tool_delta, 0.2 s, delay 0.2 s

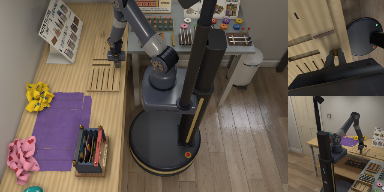R -174 1264 1090, 0 100 0, 100 0 -1, 15. Base. Camera 1293, 0 83 56, 100 0 0

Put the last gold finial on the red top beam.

R494501479500500500485 B500500500
